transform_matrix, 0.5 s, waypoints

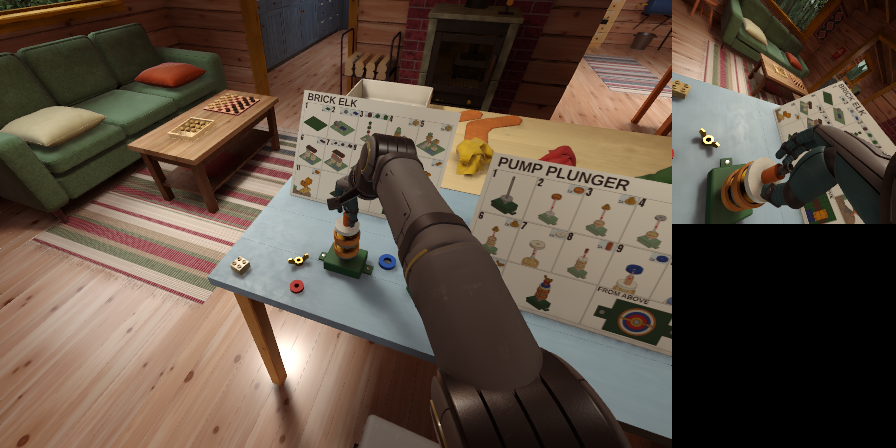R 437 335 941, 1 0 -100, 74 67 1, 34, tips 13 16 105, 20 62 105, 5 62 105. Base. Head 22 44. Camera 16 190 1342, 67 27 -69, 37 -93 0
matrix: -0.667 0.745 0.007 0.437 0.745 0.667 0.000 0.335 -0.004 0.005 -1.000 0.941; gripper: 0.034; thumb: 0.013 0.016 0.105; index: 0.020 0.062 0.105; middle: 0.005 0.062 0.105
base: 0.000 0.000 0.000
head: 0.384 0.766

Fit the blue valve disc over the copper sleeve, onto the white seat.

matrix: -0.667 0.745 0.007 0.452 0.745 0.667 0.000 0.298 -0.004 0.005 -1.000 0.991; gripper: 0.053; thumb: 0.013 0.007 0.105; index: 0.020 0.071 0.105; middle: 0.005 0.071 0.105
base: 0.000 0.000 -0.001
head: 0.384 0.768
